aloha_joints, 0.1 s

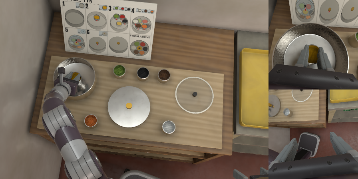R joints 39 -3 2 138 36 47 93, 311 -264 279, 30 31 -90, 41 -90 -18, 94. L joints 51 39 41 74 103 32 39, 483 525 74, 71 5 -70, 7 -100 0, 27. Torso joints 713. Base. Camera 126 115 1423, 28 9 -96, 35 -94 1
[0.887, 0.673, 0.708, 1.283, 1.791, 0.561, 0.676, 0.29, 0.676, -0.058, 0.043, 2.401, 0.636, 0.821, 1.619, 1.00, 0.713, 0.000, 0.000, 0.000]

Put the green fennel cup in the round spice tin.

[0.881, 0.627, 0.674, 1.333, 1.731, 0.560, 0.734, 0.29, 0.677, -0.058, 0.044, 2.401, 0.636, 0.821, 1.618, 1.00, 0.713, 0.000, 0.000, 0.000]
